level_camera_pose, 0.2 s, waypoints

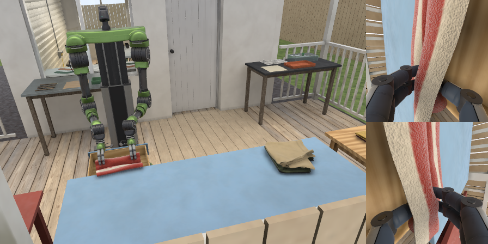R -576 1021 1437, 20 56 -81, 13 -83 -54, 2, tips 0 -7 142, 12 12 145, -12 12 145. L -374 1021 1486, 20 56 -81, -13 83 54, 2, tips 0 7 142, 12 -12 146, -12 -11 145. Base. Camera 1857, -2 45 89, 100 4 0
R356755609520556419513417446002t500500500i500500500m500500500 L407755621520556419487583554002t500500500i500500500m500500500 B500500500

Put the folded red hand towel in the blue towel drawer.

R356759609520557420514418445000t500517491i500484492m500482492 L406759621519557420486582556000t500483490i500517492m500516492
